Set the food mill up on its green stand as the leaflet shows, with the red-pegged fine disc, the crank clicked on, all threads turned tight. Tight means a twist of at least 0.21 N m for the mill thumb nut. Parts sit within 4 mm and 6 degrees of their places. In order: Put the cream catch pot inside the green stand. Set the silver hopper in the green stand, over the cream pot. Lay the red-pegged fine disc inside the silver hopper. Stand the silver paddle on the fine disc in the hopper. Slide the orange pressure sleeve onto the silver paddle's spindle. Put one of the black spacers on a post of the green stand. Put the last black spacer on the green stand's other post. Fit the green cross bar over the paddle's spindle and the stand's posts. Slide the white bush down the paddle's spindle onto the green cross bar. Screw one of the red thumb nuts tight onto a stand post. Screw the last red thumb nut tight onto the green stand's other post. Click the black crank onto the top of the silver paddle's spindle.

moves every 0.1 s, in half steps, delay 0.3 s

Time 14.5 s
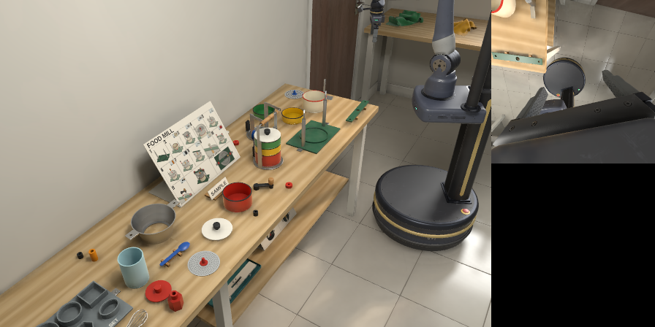C535 R666713832500600500516500599110e724632774

hold
R500494500
R500480500e500482500
R500464500e500464500
R502456499e500456500
R502458499e500456500
R502470499e498464501
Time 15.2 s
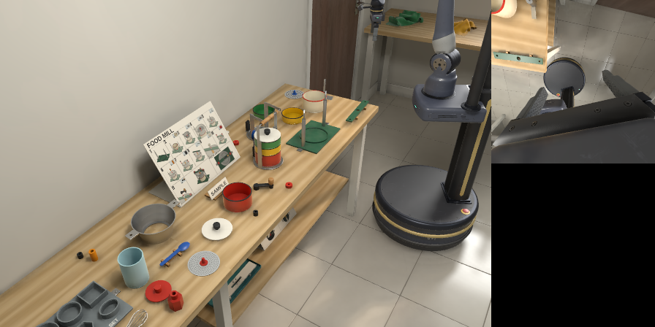C535 R665710832500600500516500599110e724630774

R500488500
hold
hold
hold
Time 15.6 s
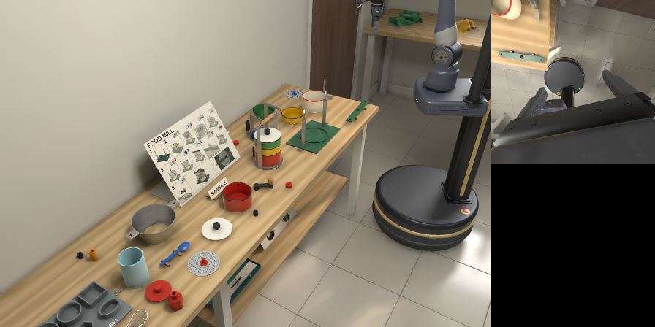C535 R666702832500600500516500599110e724621774

hold
R485492490500508500460
R465494481500516500460
R441522469500524500460
R424554459500532500460
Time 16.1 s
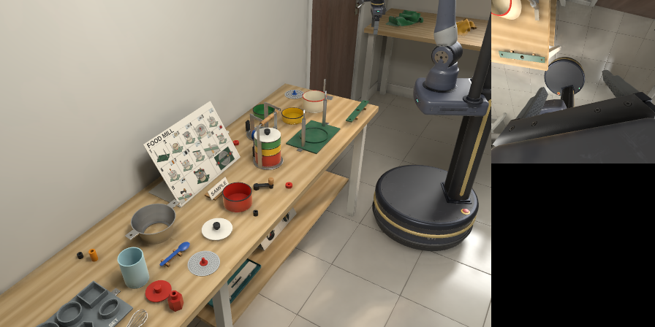C535 R665702832500600500516500599110e724621774

R416568455500536500460
R418568455500536500460
R416570453501536502467
R414570456501536502500
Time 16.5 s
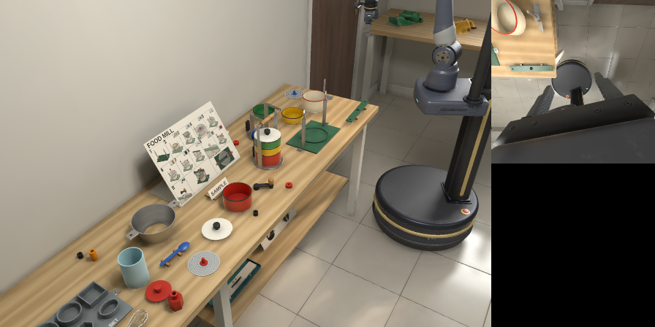C535 R653707826500600500533500594077e717623775

R417568457499536502500
R416570455499536502500
R416568455501536502500
R416566455501536502500
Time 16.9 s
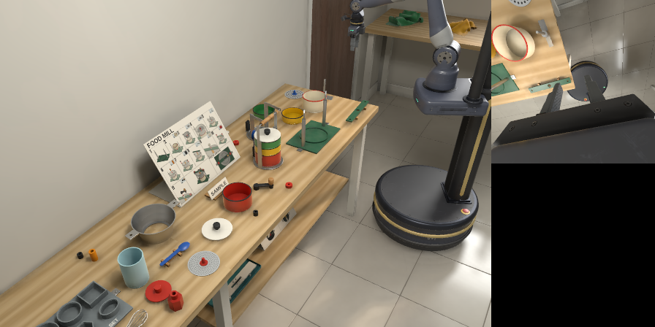C535 R637721817501600500554499584046e703628778

R416568455501536502500
R416568455500536500500
R419570457499536502500
R426570461499532502500
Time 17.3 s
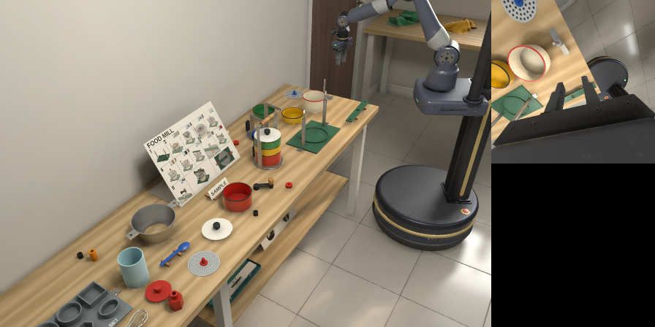C535 R618736807500600500575500566035e686638779

R451568475501522502500
R480562489
R498536499
hold
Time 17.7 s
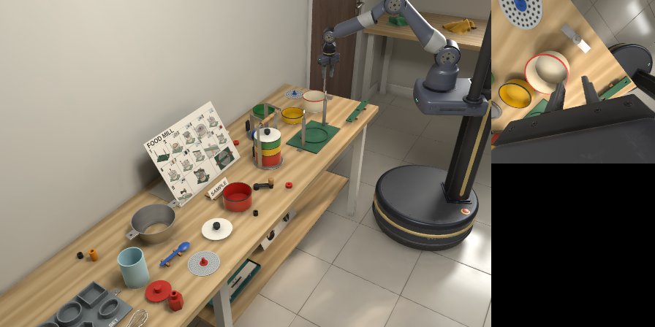C535 R600752797500600500590500543035e670652777

hold
hold
hold
hold
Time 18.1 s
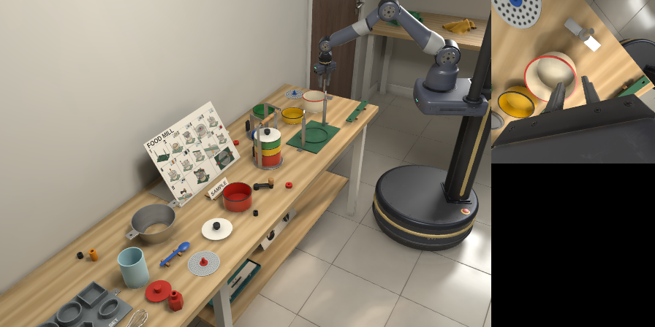C535 R596763795500600500593500537035e665658777

R502496501
R504496501
hold
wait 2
R504530499498502501500
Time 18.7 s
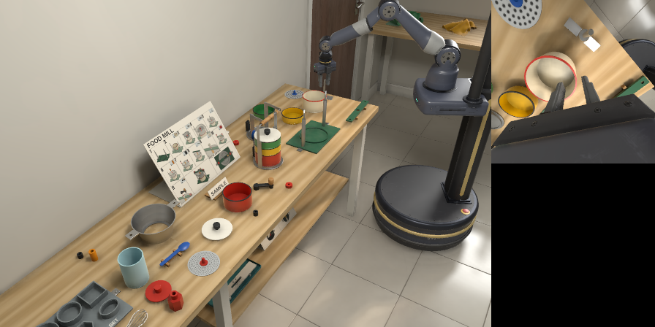C535 R596763795500600500593500537035e666657777

R508564498
R508576498
R506568498500500500500
R504554499
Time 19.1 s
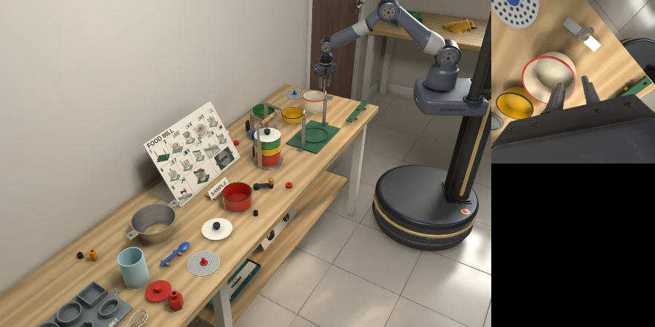C535 R596765795500600500593500537035e665658778

R502542499
R502522499
hold
hold
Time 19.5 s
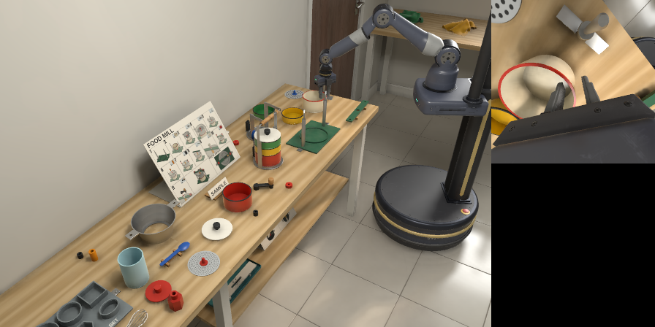C535 R597781794500600499593500536035e660666779

R500498500500500500465
hold
hold
hold
hold
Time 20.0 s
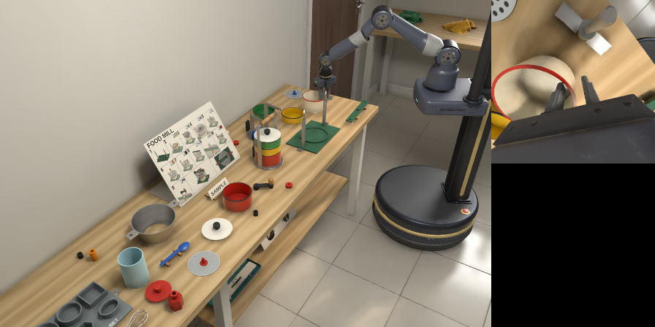C535 R597783794500600499593500536030e659668779

hold
R502498501
R502494501
R502484501
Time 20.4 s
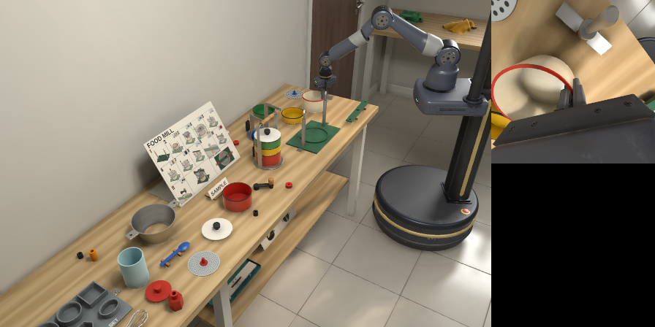C535 R597783794500600499593500536004e659668779

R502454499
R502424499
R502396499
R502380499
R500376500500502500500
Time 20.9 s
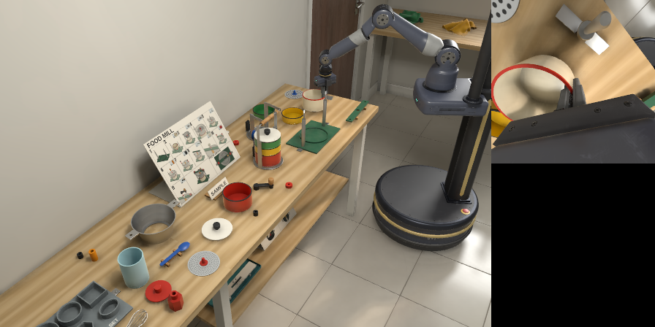C535 R597779794501600500593500536004e661666779

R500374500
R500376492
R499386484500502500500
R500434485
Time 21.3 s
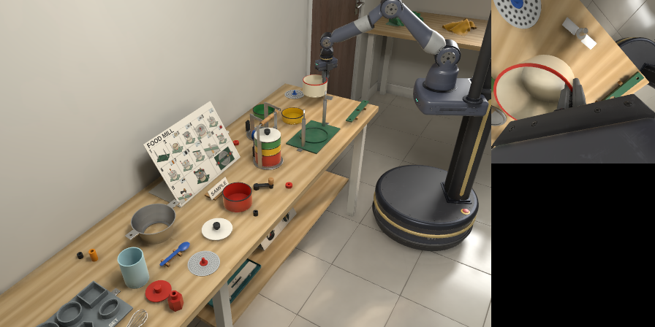C535 R597758794500600500593500536003e669653776

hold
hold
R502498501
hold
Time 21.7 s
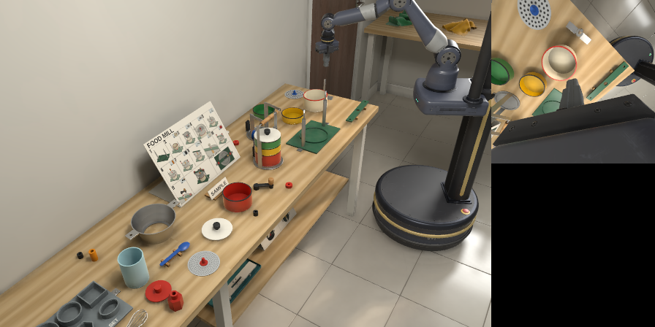C535 R596733792500600500594500535000e675645774

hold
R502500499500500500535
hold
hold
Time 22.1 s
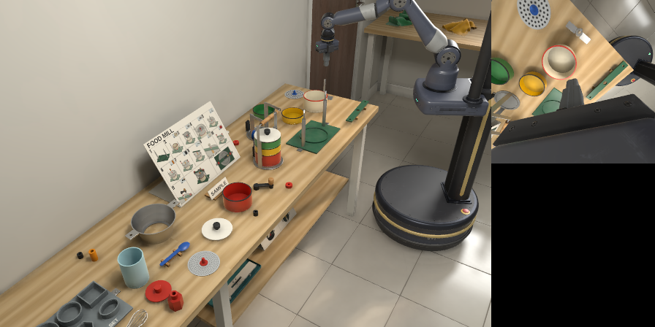C535 R596732792500600500594500535000e675645774

hold
hold
hold
hold
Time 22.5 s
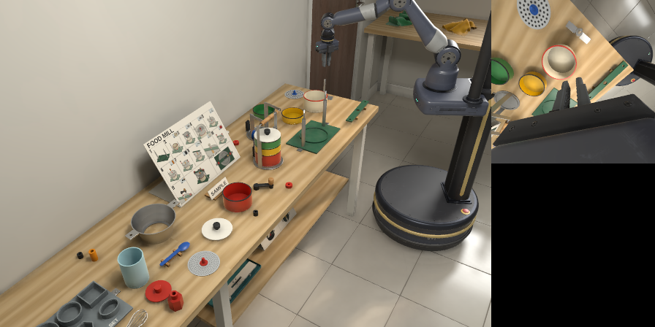C535 R596732791500600500594500535015e675646774

R507510509
R516528520501498502500
R516556520501496502500
R507580510
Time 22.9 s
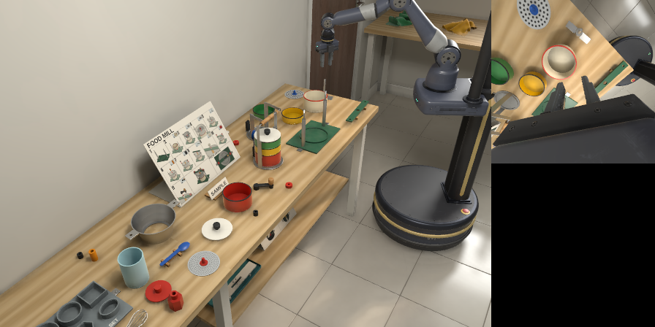C535 R596732791500600500594500535035e675646774

R502594499
R502596499
R502582499
R502562499
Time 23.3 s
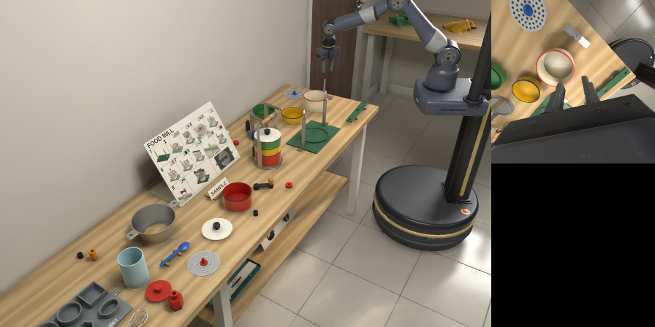C535 R598744795500600500593500537035e673648776

R502536499
R502514501500500500500
hold
hold
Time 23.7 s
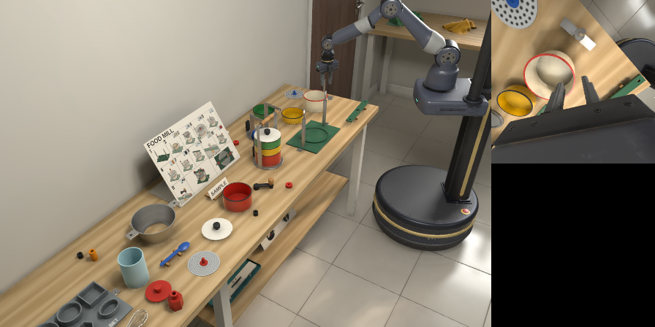C535 R598761795500600500593500537035e667655777

R502502499
R502528499
R502556499
R501566502
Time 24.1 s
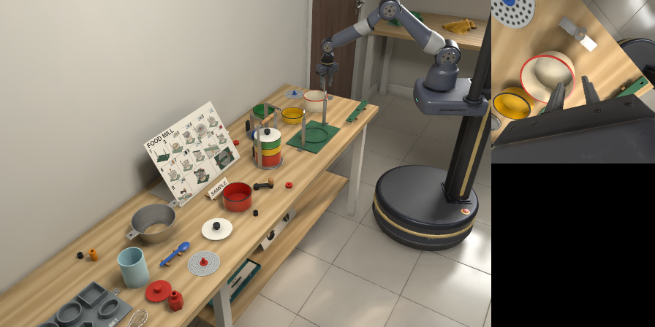C535 R598765795500600500593500537035e666656777

R501560502
R502550499
R502536499
R502518499
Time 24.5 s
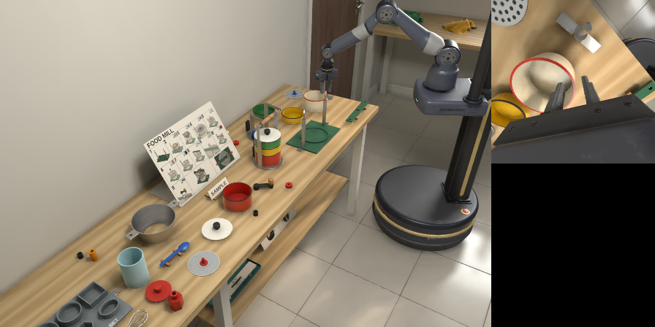C535 R598773795500600500593500537035e663662778

hold
hold
hold
R501498502498500501465
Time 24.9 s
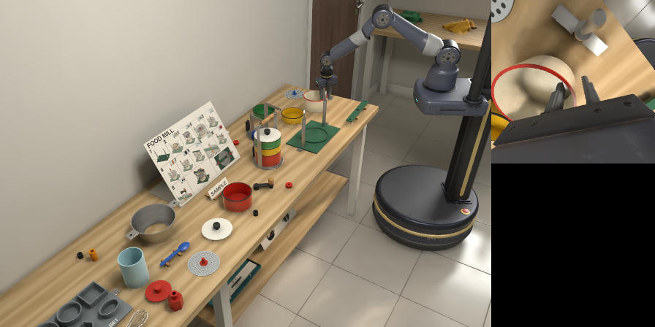C535 R598783795500600500593500537035e660667779

hold
hold
hold
hold
R502500499
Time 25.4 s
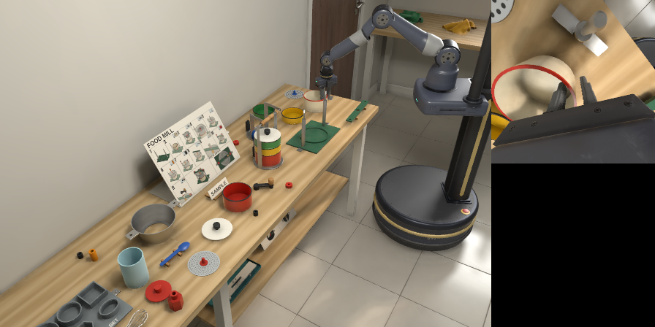C535 R598783795500600499593501537029e660667779

hold
hold
R502496499
R502492499
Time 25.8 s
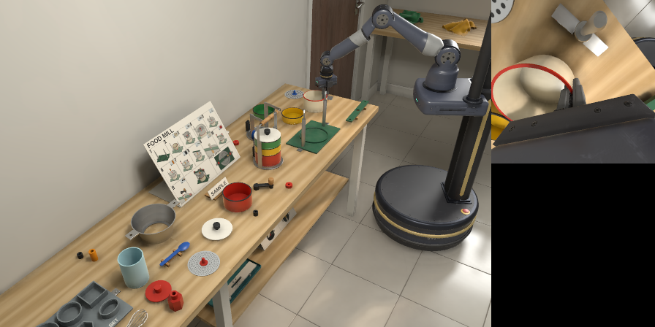C535 R598783795500600499593500537004e660667779

R502470499
R502440499
R502408499
R502386501
R502374501500502500500
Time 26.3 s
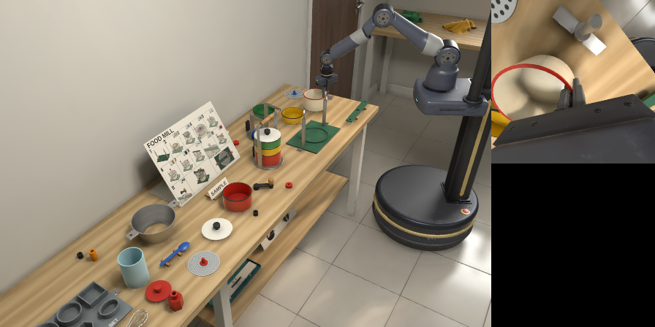C535 R598779795500600500593500537004e661666779

R502372501
R500376494
R498376486501502502500
R494384466501504502500
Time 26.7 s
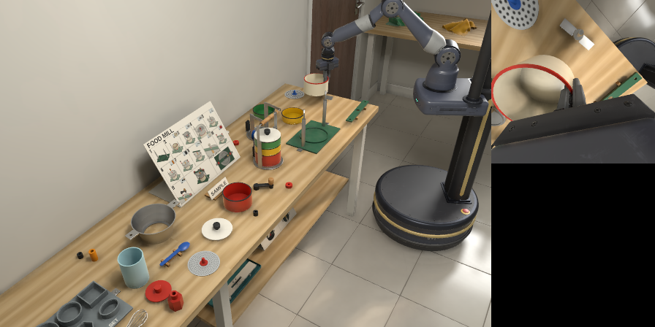C535 R599755795500600500593500536004e669653777

R491396438500506500500
R487426412498506501500
R481454391499506502500
R480476381501508502500
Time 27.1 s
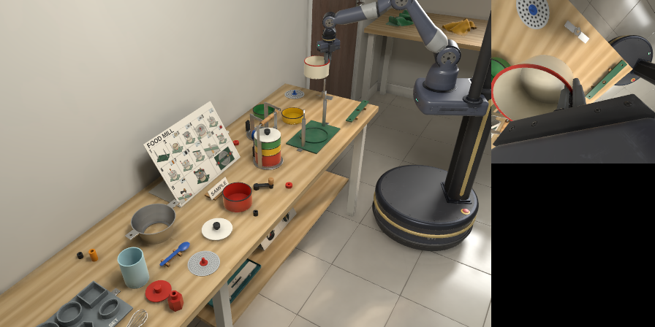C535 R598731791500600500594500535004e677644773

R482490378500508500500
R480496379498508501500
R480498379499508502500
R481500376499510502500
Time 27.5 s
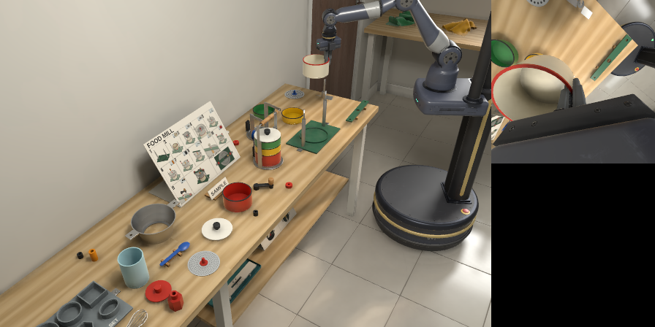C535 R593720765500600501596500529004e677642763

R482504378498510501500
R481524389498508501500
R481554399501506502500
R487580425501506502500
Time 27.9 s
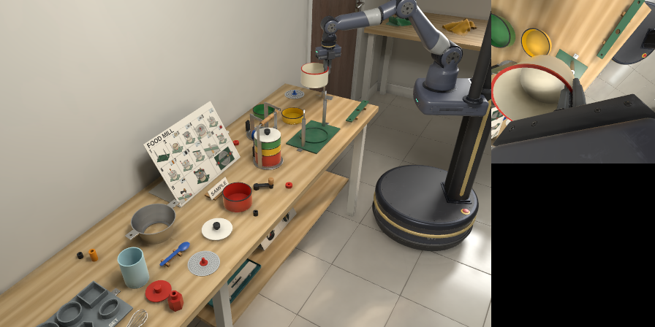C535 R589721738500600500598500522004e673647751

R494602456
R499614484
R501620498499502502500
R501608502
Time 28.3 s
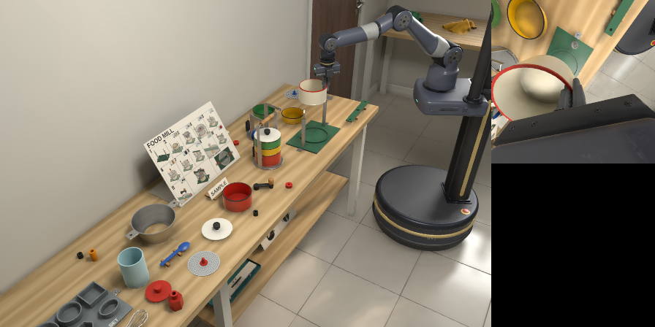C535 R585735718501600501599499517004e666657740

R501584504
R503554503
R502520501
hold
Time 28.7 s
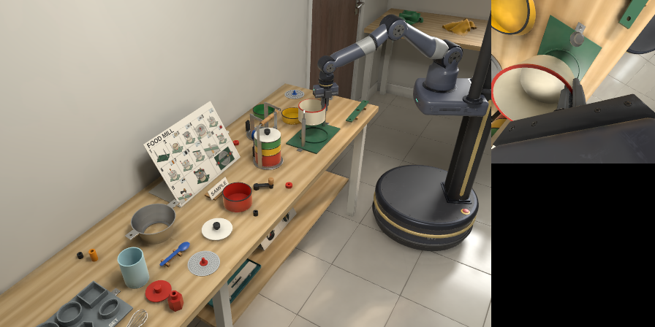C535 R585760717500600500599500516004e661666738

hold
hold
hold
R506516500
R514538498498500501500
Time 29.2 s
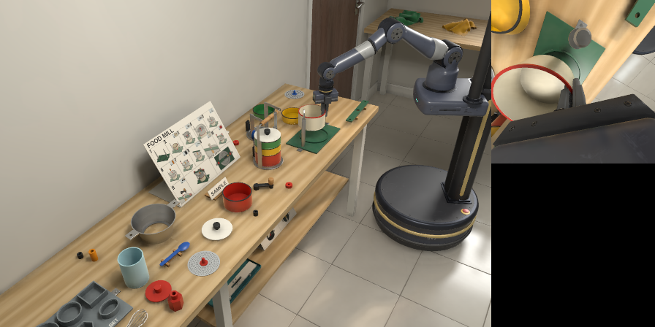C535 R585765717500600500599500516004e659669737

R515548496
R513542496499500502500
R510532497499500502500
R506520498
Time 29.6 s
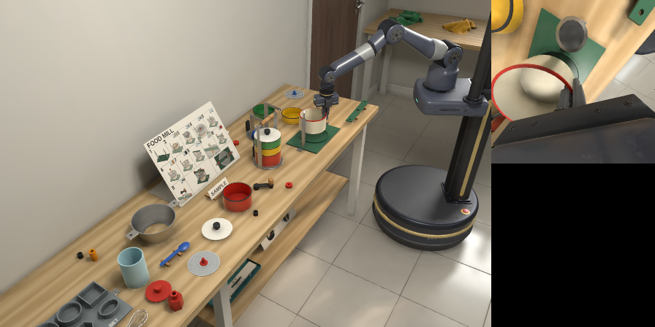C535 R587771716500600500599500516004e659671737

R502514501
R502514501
R502512501
R502510501
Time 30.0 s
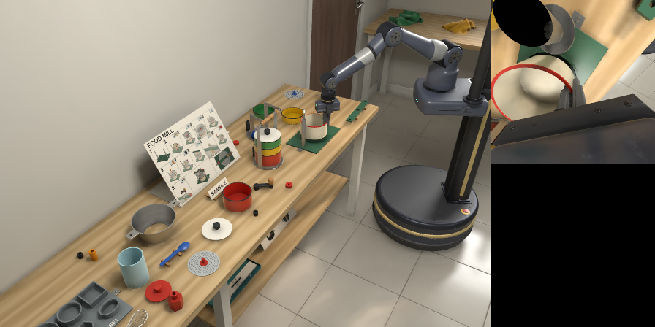C535 R588777715500600499599500516004e658673736

R501504502
hold
hold
hold
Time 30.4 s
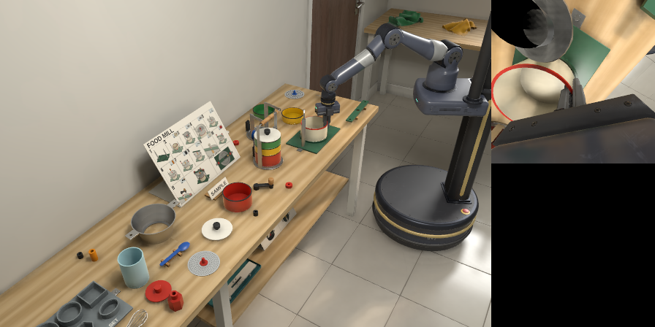C535 R588781715500600499599500516004e657675736

R502498501500500500518
hold
hold
hold
hold
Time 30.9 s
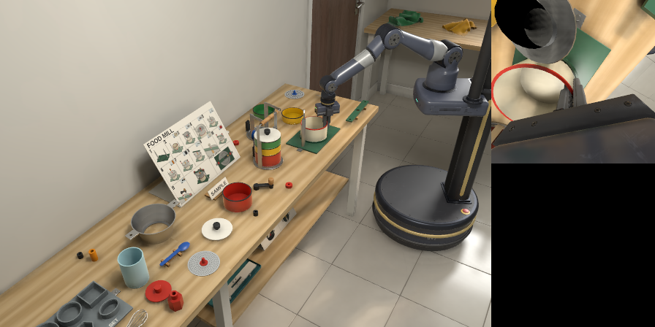C535 R588781715500600499599500516010e657676736

hold
R502482501
R502454501
R502426501
R502404501
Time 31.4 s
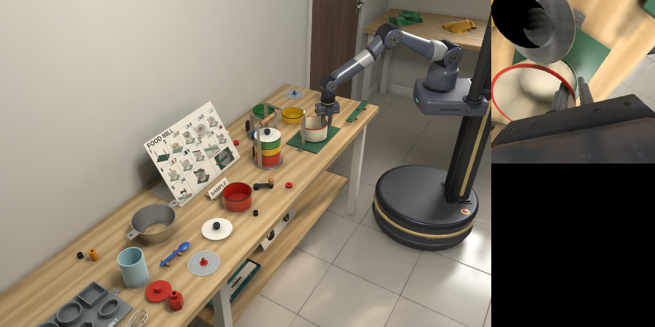C535 R588781715500600499599500516022e657676736

R502392501
R502392501
R502394501
R502396501
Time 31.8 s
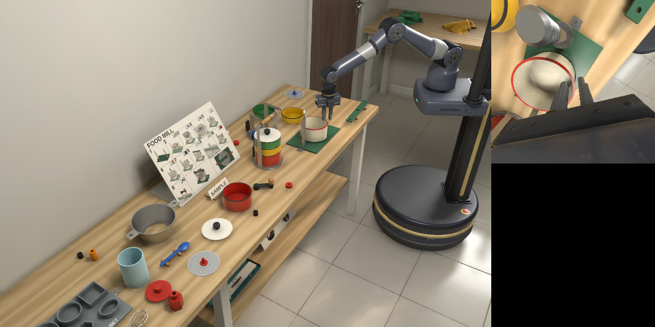C535 R588767715500600499599500516022e661667737

R503412503
R503430503
R502458501
R502482501
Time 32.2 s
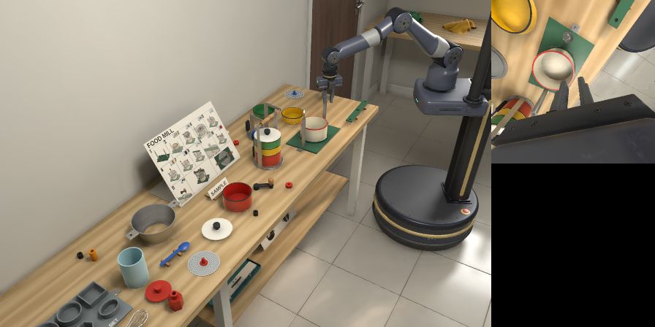C535 R588744715500600499599500516022e666658738

hold
hold
hold
hold
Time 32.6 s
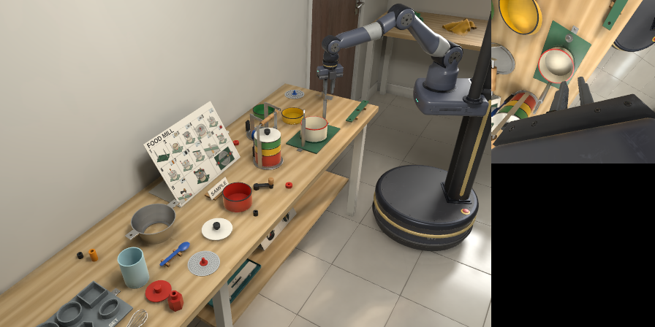C535 R588734715500600499599500516022e668655739

B500501500
B501504499
B502508498
B503513496
B505518495
B506523494
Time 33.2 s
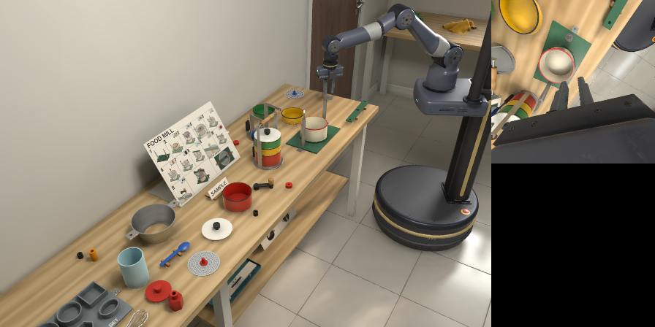C535 R588734715500600499599500516022e668655739

B507526494
B508530492
B509534491
B509538490
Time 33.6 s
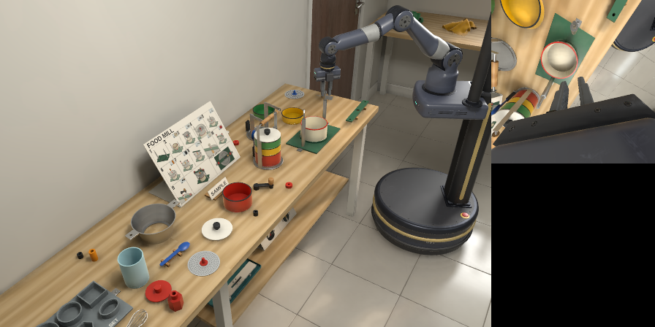C535 R583734710500600499599500515022e665655733

B510542489
B512545488
B513548488
B514551487
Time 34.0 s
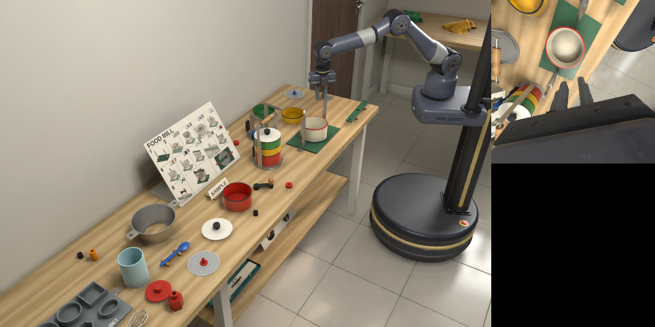C535 R576734700500600499599500512022e658655721

B514555486
B515558485
B516560484
B517563483
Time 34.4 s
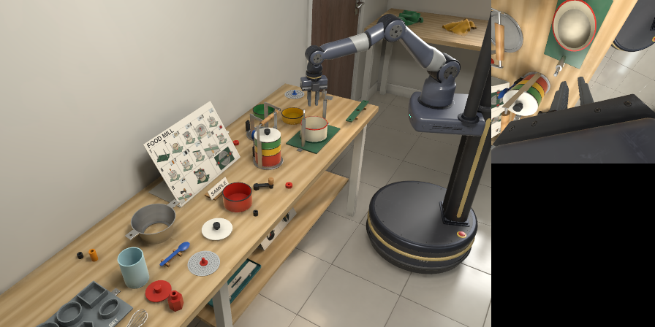C535 R565734686500600499600500508022e648655705

B517565483
B517565483
B519569482
B519569482
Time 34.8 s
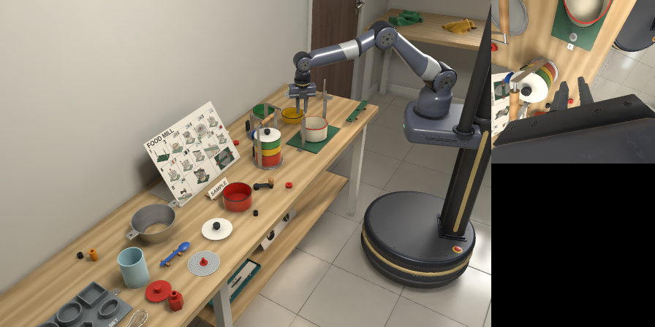C535 R550734669500600499600500503022e634655685

B519572482
B519572481
B519572481
B519573481
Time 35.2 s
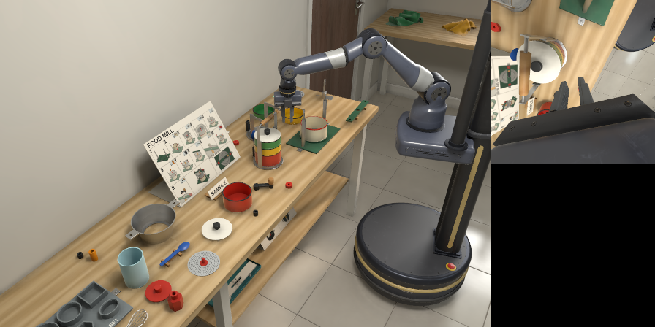C535 R533734653500600499600500497022e618655663

B519571482
B520572481
B519571482
B519571482
